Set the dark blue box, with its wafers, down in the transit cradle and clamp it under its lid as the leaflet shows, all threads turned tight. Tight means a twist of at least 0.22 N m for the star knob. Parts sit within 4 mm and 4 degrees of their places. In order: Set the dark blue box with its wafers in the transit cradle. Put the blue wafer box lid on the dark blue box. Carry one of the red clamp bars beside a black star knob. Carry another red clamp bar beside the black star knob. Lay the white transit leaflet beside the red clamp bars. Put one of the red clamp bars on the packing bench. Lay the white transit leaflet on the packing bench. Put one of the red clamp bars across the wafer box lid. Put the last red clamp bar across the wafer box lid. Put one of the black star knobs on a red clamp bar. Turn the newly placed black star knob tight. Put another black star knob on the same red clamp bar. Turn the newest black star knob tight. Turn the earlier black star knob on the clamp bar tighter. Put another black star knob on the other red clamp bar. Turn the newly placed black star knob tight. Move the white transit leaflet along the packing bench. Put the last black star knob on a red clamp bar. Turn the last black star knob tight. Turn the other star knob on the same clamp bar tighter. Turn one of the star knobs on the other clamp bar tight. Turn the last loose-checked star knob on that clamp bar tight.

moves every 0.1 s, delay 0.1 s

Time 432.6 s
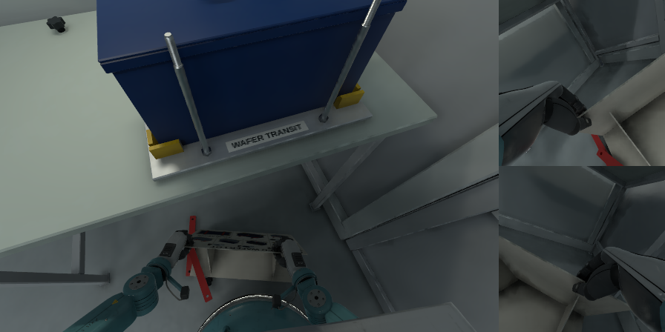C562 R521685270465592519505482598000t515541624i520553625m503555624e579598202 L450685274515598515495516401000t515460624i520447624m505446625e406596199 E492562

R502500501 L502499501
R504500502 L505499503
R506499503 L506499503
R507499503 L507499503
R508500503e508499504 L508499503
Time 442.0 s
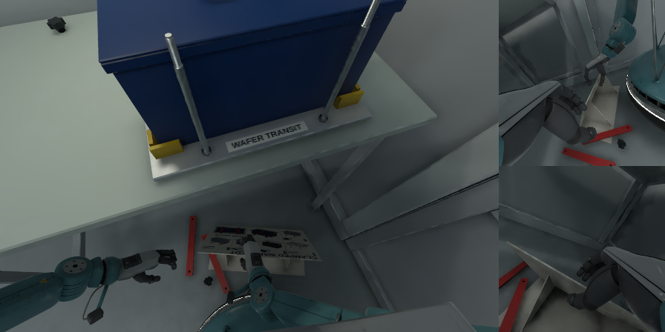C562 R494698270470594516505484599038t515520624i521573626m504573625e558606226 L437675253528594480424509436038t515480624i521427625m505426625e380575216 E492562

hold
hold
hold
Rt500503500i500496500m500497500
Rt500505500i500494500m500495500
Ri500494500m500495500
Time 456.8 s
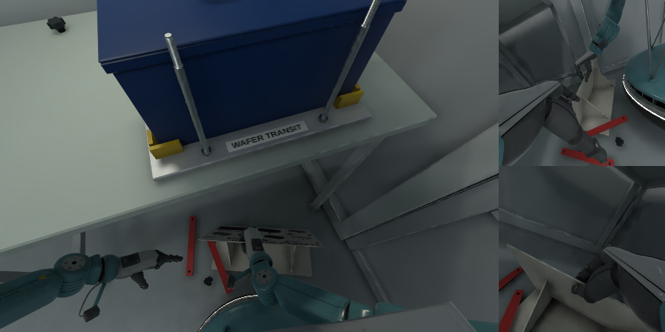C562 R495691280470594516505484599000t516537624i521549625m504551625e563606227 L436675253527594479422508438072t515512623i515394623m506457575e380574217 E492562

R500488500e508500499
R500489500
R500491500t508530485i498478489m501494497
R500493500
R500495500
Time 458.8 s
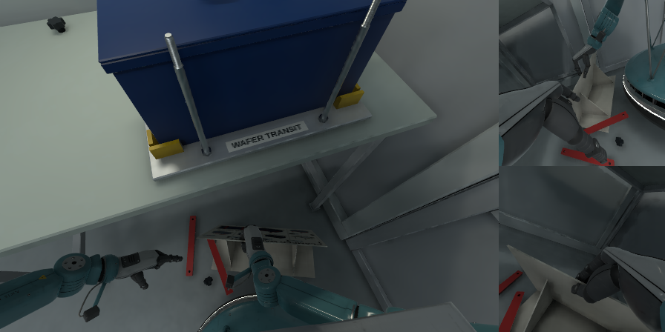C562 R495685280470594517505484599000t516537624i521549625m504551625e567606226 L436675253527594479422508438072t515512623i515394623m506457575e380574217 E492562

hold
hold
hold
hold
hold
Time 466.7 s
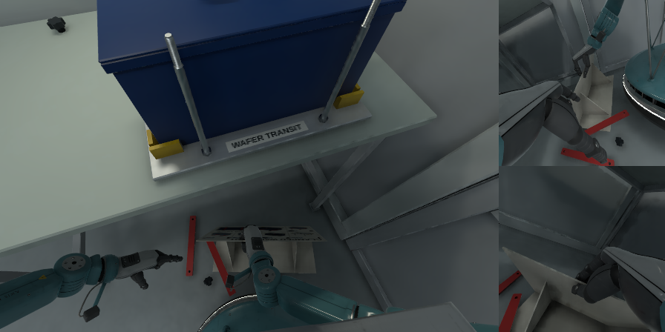C562 R495685280470594517505484599000t515537623i521549625m504552625e567606226 L436675253527594479422509438072t515512623i515395623m506457575e380575216 E492562

R503491503 L505503498502501501500t500487501i500517501
R503490504500502500500 L505503498503501502500t500487500i500512500
R503487505500504500500 L507504497503502502500t500488500i500506500
R504485505500504501500 L508505497504502502500t500497500i500504500
R505483506500504501500 L509506497505502502500t500490500i500512499m500500498
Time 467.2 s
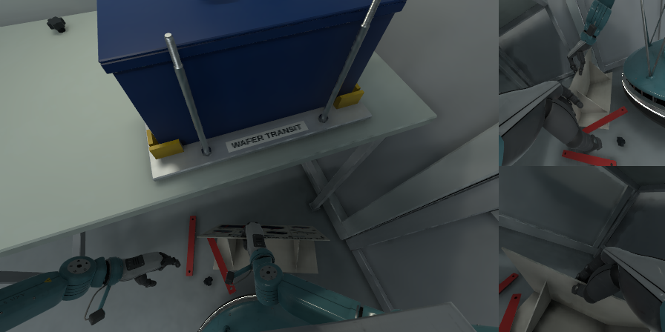C562 R496681281471594517509485598000t515537623i521549625m504552625e568606225 L439676252525595482421509440044t515495624i515416625m506457575e381576216 E492562

R505482506500505500500 L510507496505502502500t500496500i500501500m500500499
R506480507500506500500 L511507496505503503500t500493500i500505500
R506479508500506500500 L513507496505503503500t500499500i500494501m500500501
R506479508500505500500 L514508497506503504500
R505480507500505500500 L515508497507504504500t500501500i500496500
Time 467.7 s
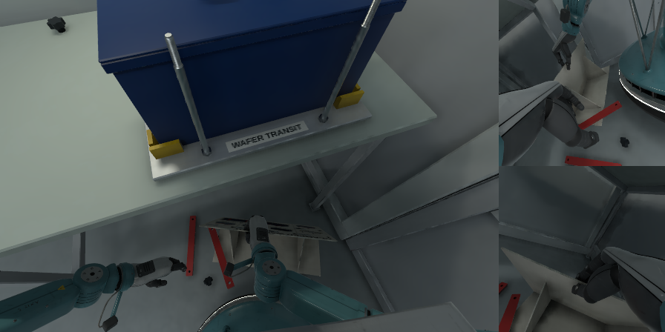C562 R499670286473594521519484597000t515537623i521549625m504552625e571605222 L445681251519598490417511445034t515488624i515420626m506457574e384580215 E492562

R505482506500505500500 L516506500509504504500
R505484506500505500500 L517506500509505505500
R505484506500504500500 L517506500509505505500
R504484506499504500500 L517506501510505505500
R504484506500504500500 L518506500510505505500
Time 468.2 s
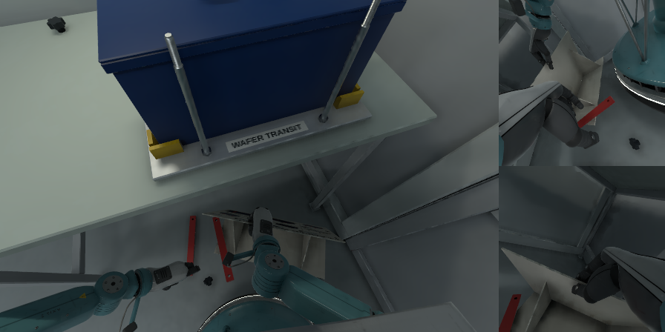C562 R502663289474594523526484595000t515537623i521549625m504552625e571605221 L452684251511599503413511453036t515488624i515418625m506457574e387583216 E492562

R504484506500504501500 L518506502509504505500e508507516
R505484506500504501500t508531484m500494497 L518506502509504505500e509507517
R505484505500504500500 L517506501509505505500e511508512
R503486504500504500500 L517507500509505505500
R503488504500504500500 L517507501509505506500
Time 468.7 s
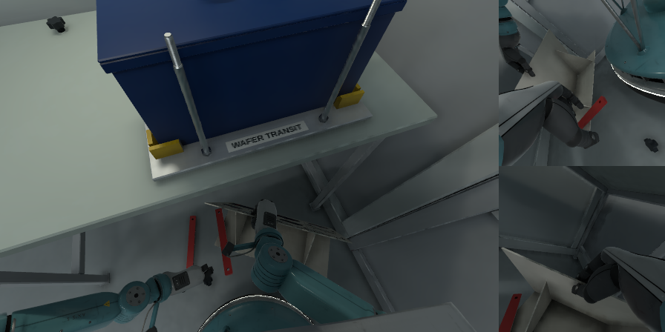C562 R504655292476594524533484593000t515537623i521549625m504552625e571605220 L461687252503598519408510462036t515488624i515418625m506457574e392587222 E492562

R503491503 L518508501509505506500
R502493502 L518508503510505505500
L518509502509504505500
L517508503509504505500
L516508502508504505500
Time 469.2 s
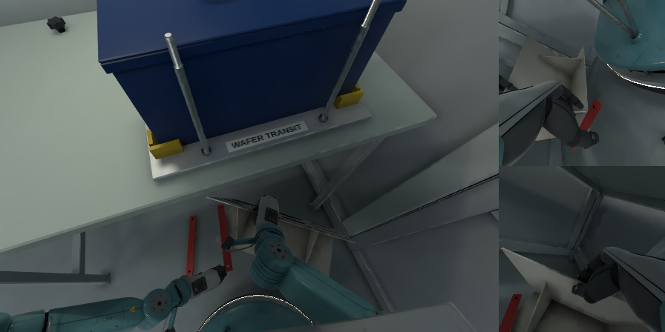C562 R505651293477594525536484592000t515537623i521549625m504552625e570605220 L471692255495593537404506473036t515488624i515418625m506457574e403595224 E492562

L515508501508504504500
L513507502507504504500
L511506502506503503500
L509505501505503503500
L508504501504502502500
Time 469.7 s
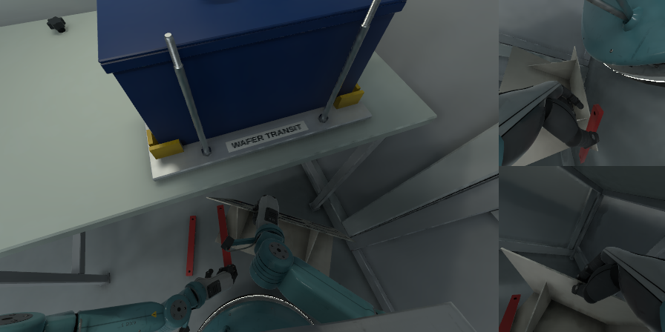C562 R505651293477594525536484592000t515537623i521549625m504552625e570605220 L478695256491587549402502480036t515488624i515418625m506457574e411599223 E492562

L507503501503502502500
L505502501503501502500
L503501500502501501500
hold
hold
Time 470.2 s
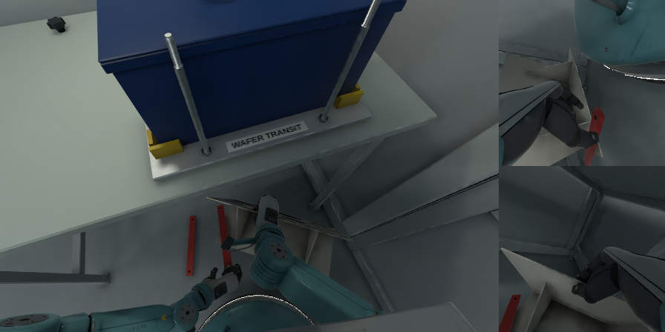C562 R505651293477594525536484592000t515537623i521549625m504552625e570605220 L481696257490584554402500482036t515488624i515418625m506457574e414601223 E492562

L500500500
L500501500t500497500i500503500
L501503501500499500500t500495500i500505500e504501504
L501506502500499501500t500495500i500505500
L502508504500498502500
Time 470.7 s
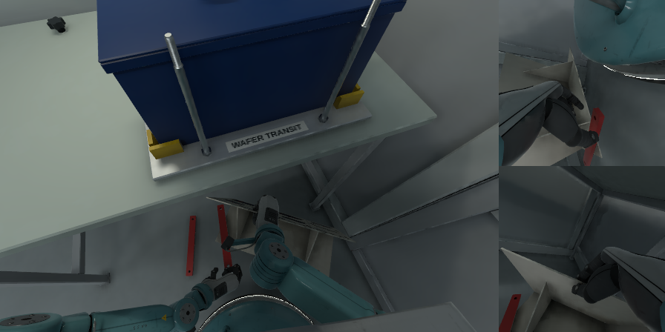C562 R505651294477594525536484592000t515537623i521549625m504552625e570605220 L481697257490584554402500482032t515485624i515421625m506457574e415601224 E492562

L502510505499498502500t501490499i501510499m500500498
L501511505499498502500t500499500i500502500m500499500
L500510505t500493499i500508499m500500498
L500509505t499504500i499496500m500500501
L499508505
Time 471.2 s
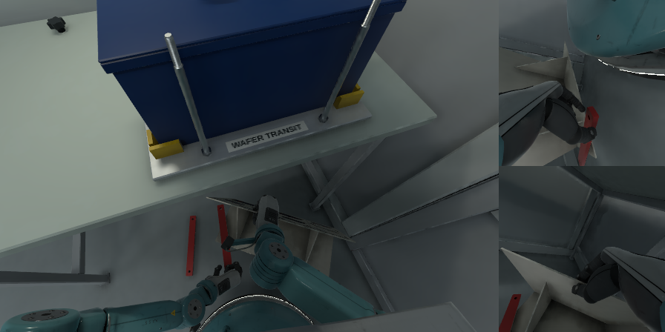C562 R505651294477594525536484592000t515537623i521549625m504552625e570605220 L481702260486584553402497479021t515479624i515429625m506456573e421603225 E492562

L499506504i500495501
L499504502
L499502501
L500501501
hold
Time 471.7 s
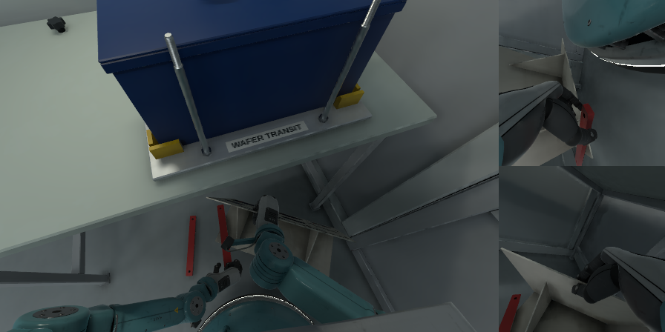C562 R505651293477594525536484592000t515537623i521549625m504552625e570605220 L481705261486584553402497479028t515483624i515424626m506456574e423603226 E492562

hold
Lt501497501i500504500
L501500500t501495501i500506500
Li500506500
Lt500494500i500506500
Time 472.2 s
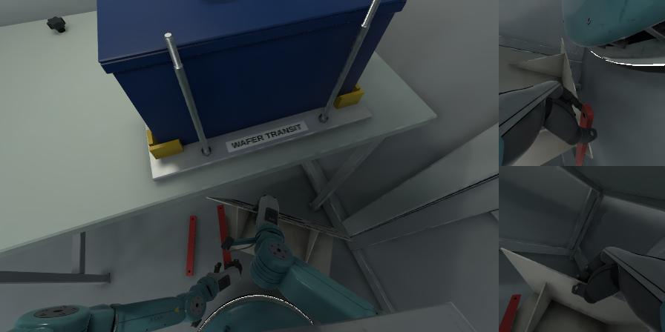C562 R505651293477594525536484592000t515537623i521549625m504552625e570605220 L481705261486584553402497479024t515481625i515427626m506456574e423603226 E492562

Lt500494500i500506500
Lt500494500i500506500
Lt500494500i500506500
Lt500498499i500503499
Lt500492497i501509497m500500499
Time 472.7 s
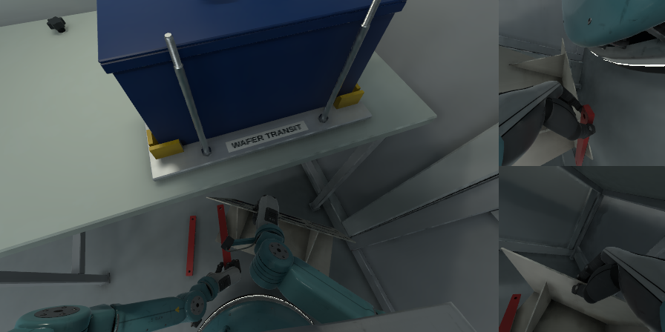C562 R505651293477594525536484592000t515537623i521549625m504552625e570605220 L481705261486584553402497479014t515474625i515434626m506456574e423603226 E492562

Lt501486495i502515495m500500497
Lt501481495i502517495
Lm500500497
Lm500500497
Lt501483495m500500497
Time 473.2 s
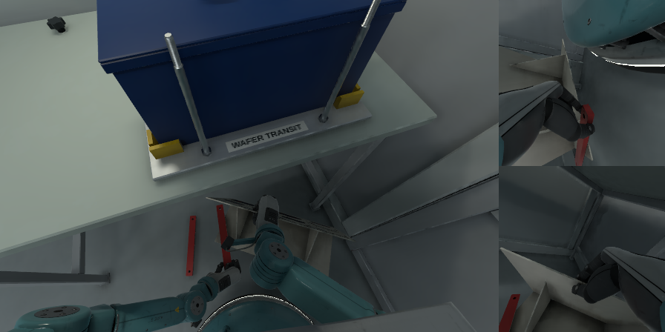C562 R505651294477594525536484592000t515537623i521549625m504552625e570605220 L481705261486584553402497479012t515472624i515435625m506456570e423603226 E492562

Li503517494m500500497
hold
Lm500500497
hold
hold
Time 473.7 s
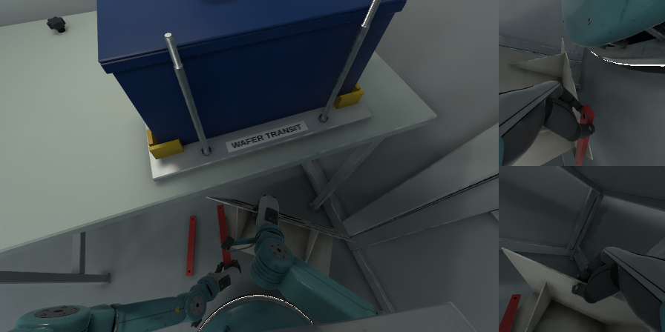C562 R505651294477594525536484592000t515537623i521549625m504552625e570605220 L481705261486584553402497479012t515473624i515436625m507456566e423603226 E492562

R501501500 Lm500500497
R501504500
R502507499
R502508499
R502509499
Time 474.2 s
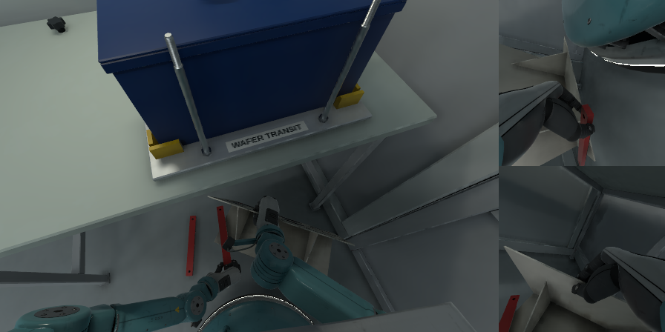C562 R506654293477594525536484592000t515538623i521549625m504552625e571605220 L481705261486584553402497479012t516473624i515436625m507456563e423603226 E492562

R502510499
R502511499
R503512499e502501504
R503513499e502501504
R502512499e501500503
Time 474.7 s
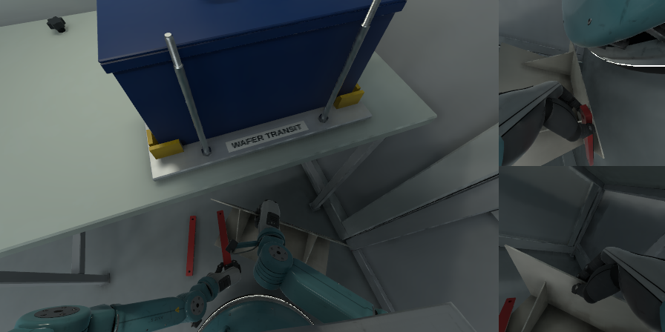C562 R507660293477594525536484592000t515538623i521549625m504552625e571605221 L481705261486584552402497479012t516473624i515436625m507456563e423603226 E492562

R502512499
R503512499
R503511499
R502510499
R501509499
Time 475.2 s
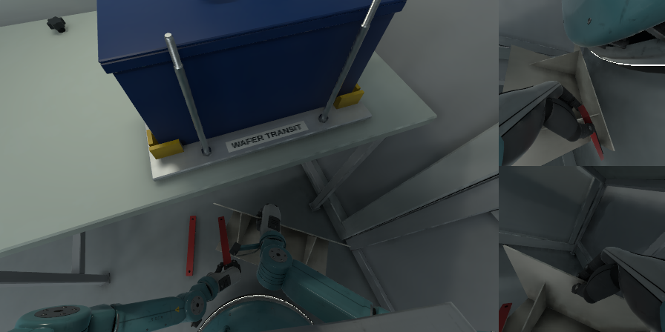C562 R508667293477594525536484592000t515538623i521549625m504552625e571605222 L481705261486584552402497479012t516473624i515436625m507456563e423603226 E492562

R501507499
R501505499
R501504500
R501503500
hold
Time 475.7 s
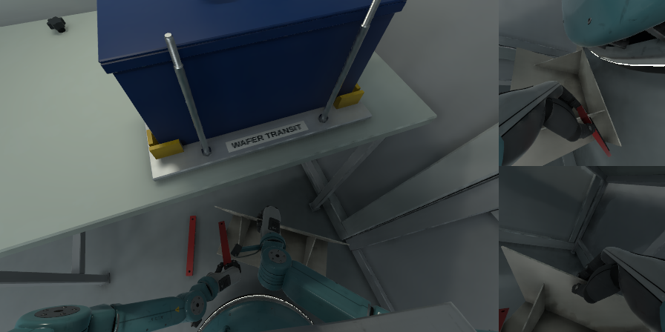C562 R509671292477594525536484592000t515538623i521549625m504552625e571605222 L481705261486584552402497479012t516473624i515436625m507456563e423603226 E492562

hold
hold
R500502500 L500499501
R500505500 L499499502
R500506500 L498500503
R500506499 L498500503
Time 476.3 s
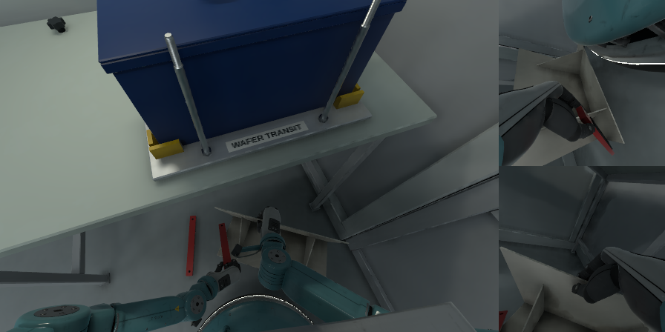C562 R509673292477594525536484592000t515538623i521549625m504552625e570606223 L481705262486584552402497479012t516473624i515436625m507456563e423603226 E492562

R500508499t508530485m501492496 L499499504
R500509500 L498499504
R500510500 L498500504
R500510500 L497500504
R500511500 L498499504
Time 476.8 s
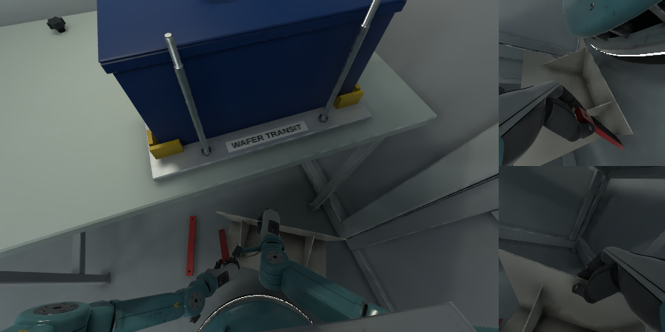C562 R509679292477594525536484592000t515538623i521549625m505553625e568606224 L480705264486584552402497479012t516473624i515436625m507456563e423603227 E492562

R500511500 L498499504
R500511499 L498499504
R500511500 L497499505
R500511500 L497499505
R500510500 L498500505t499483495m500499499
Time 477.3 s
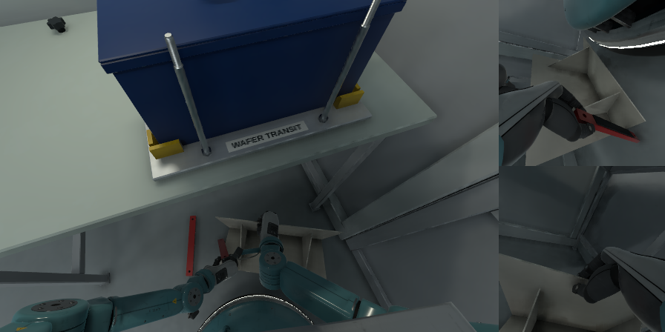C562 R509684292477594525536484592000t515539623i521549625m505553626e566606226 L478705266486584552402496479012t516473624i515436625m507456563e422603228 E492562

R500510500 L498500504
R500510500 L498500504
R500508500 L497500504
R499506500 L497500504
R499507499 L498501503
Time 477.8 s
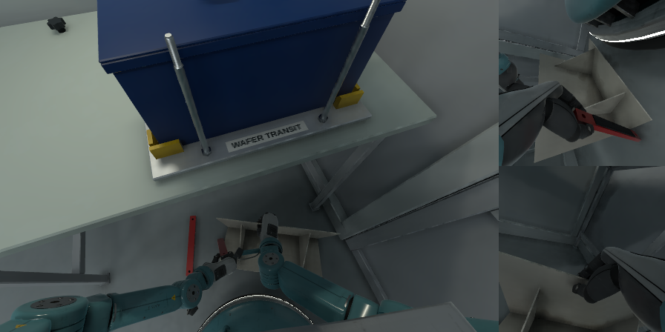C562 R509689293477594526536484592000t515539623i521549625m505554626e563607228 L477705268486584552402497479012t514473624i515436625m507455562e422602229 E492562

R499507499t509529486m500489495 L498501503
R499506499 Lt503483495
hold
hold
Rt510528486m501488493 L497500502
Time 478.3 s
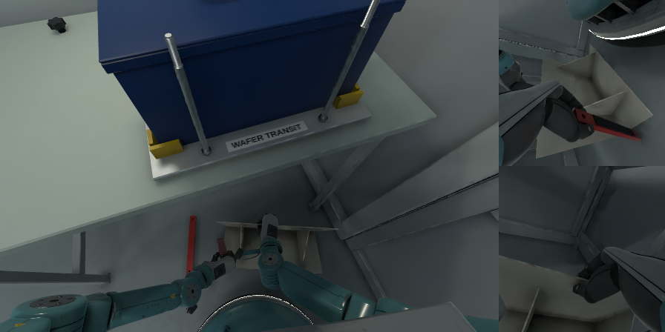C562 R509691293477594526536484592000t514539623i521549625m504555627e562607229 L477705269486584553402497479013t514473624i515436625m507455562e422602230 E492562

L495499503500500499500
R498502499 L493498504
L492498505499500499500
R499501500 L491497506499500498500
R499500500 L489496505499500498500
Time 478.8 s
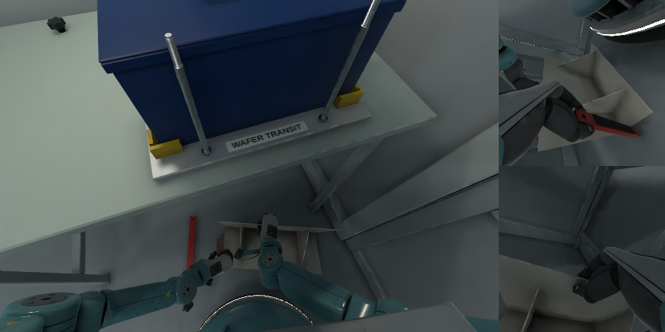C562 R509690292476594526536484592000t515539623i521549625m506554626e562607228 L474704271487585552402498479013t515473624i515436625m507455562e419601230 E492562

L488495504498501498500
Rt510528486 L487494503
L487492502498501499500
L486492500
L486492500498501500500
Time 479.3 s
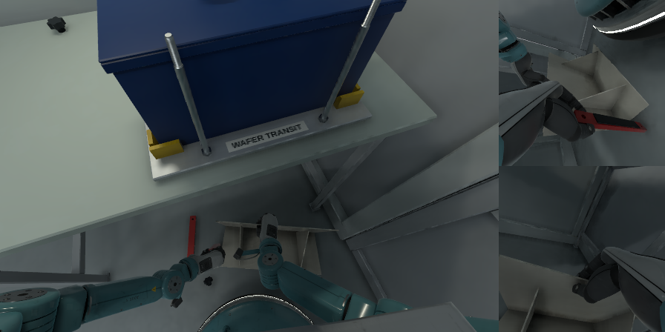C562 R509690292476594525536484592000t515539623i521549625m506554626e562607228 L467701272490587549402500481013t515473624i515436625m507455562e412598232 E492562

L487493499498502500500e485491504
R500500500 L486492499e486491505
L486493498499501499500e486491502
L486493497498501499500
Rt511528486m499487493 L487494495498502500500
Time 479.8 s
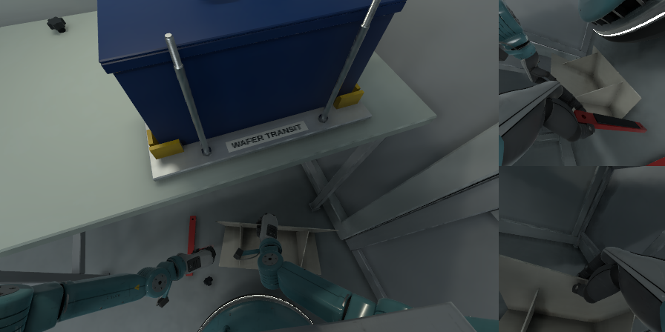C562 R509690292476594525536484592000t515539623i521549625m506554626e562607228 L460697271492588547401500483013t515473624i515436625m507455562e404594233 E492562

L487494494499502500500
L489494493499502500500
L490494494499502500500
L490495494499502500500
L492496495
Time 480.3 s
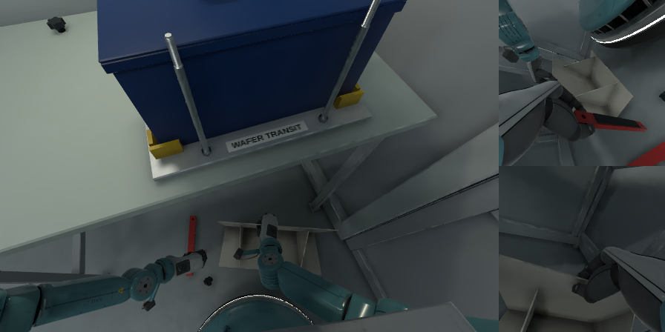C562 R509690292476594525536484592000t515539623i521549625m507554626e562607228 L454694268494589545401500486013t515473624i515436625m507455562e398590232 E492562

L493497496499501500500
L495497497
L496498498500501500500
L497499498
hold
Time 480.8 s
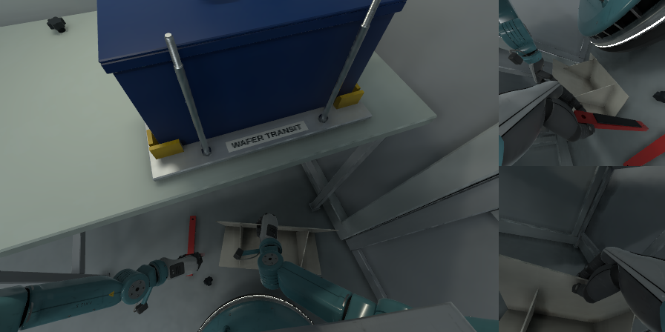C562 R509690292476594525536484592000t515539623i521549625m507554626e562607228 L451693266495590544401500488013t515473624i515436625m507455562e395587232 E492562

L500499500
hold
Rt512528485i498481490m498486492
R500500499
R500500496500499500500
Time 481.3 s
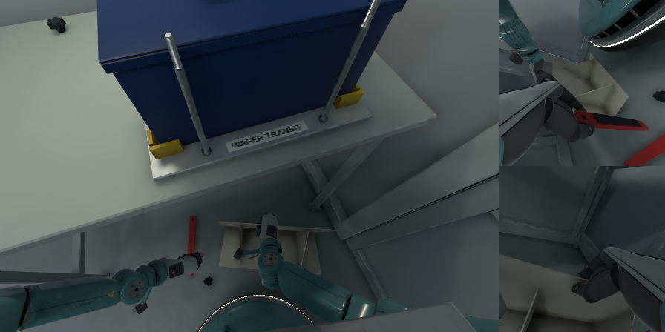C562 R509690292476594525536484592000t515539623i521549625m506554626e562607228 L451693266495590544401500488013t515473624i515436625m507455562e395587232 E492562

R500501493499497500500i498481491m500487493
R499502490499495500500
R498502488500494500500
R499503486500493500500
R500504485500492500500t510529485m500490494
